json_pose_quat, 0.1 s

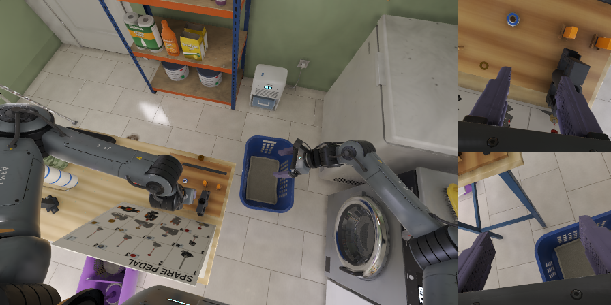R 498 -137 94, -3 65 -76, 99 -8 -11, 94. L 287 194 136, 19 2 -98, 9 -100 0, 51. Base. Camera 214 13 845, 35 8 -93, 23 -97 0
{"right": {"position": [0.498, -0.137, 0.094], "rotation": [0.270, -0.702, -0.622, -0.219], "gripper": 0.094}, "left": {"position": [0.287, 0.194, 0.136], "rotation": [0.006, -0.994, -0.047, -0.095], "gripper": 0.051}, "base": [0.000, 0.000, 0.000]}

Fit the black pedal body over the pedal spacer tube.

{"right": {"position": [0.498, -0.136, 0.094]}, "left": {"position": [0.280, 0.155, 0.126], "rotation": [0.002, -0.996, -0.008, -0.091], "gripper": 0.054}}
